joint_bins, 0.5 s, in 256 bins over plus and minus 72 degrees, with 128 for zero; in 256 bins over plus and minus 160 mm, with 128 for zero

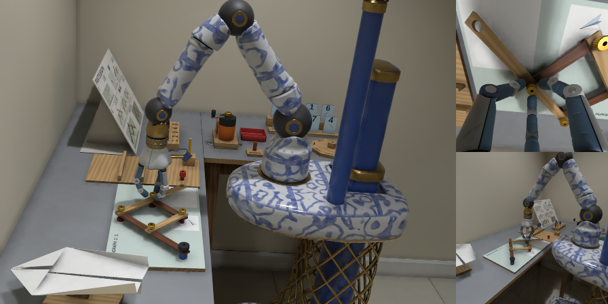R joints 5 29 13 122 -13 30 -50, 443 44 58, 0 0 -100, 38 92 0, 27, tips 0 -21 147, 19 11 146, -19 11 147. Torso joints 531. Base. Camera 420 1538 862, -11 -91 -40, -99 7 10

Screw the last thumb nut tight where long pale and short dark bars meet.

150 132 154 128 103 132 40 47 128 128 128 128 128 128 128 128 128 128 128 128 128
